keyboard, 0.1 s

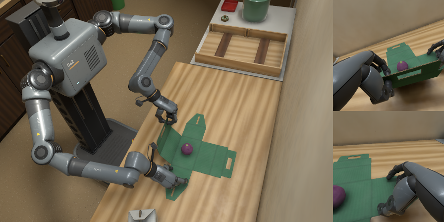R -54 1086 519, 38 82 43, 67 7 -74, 43, tips 17 6 122, 27 88 122, 6 44 75, -13 40 67. L -80 981 718, -2 96 -28, -99 2 16, 0, tips 17 -32 107, 24 -45 107, 6 -45 63, -14 -43 56. Base. Camera 1859, -7 78 63, 100 9 0

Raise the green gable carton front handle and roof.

R> x2 L> d9 f4 s2 k1 l3
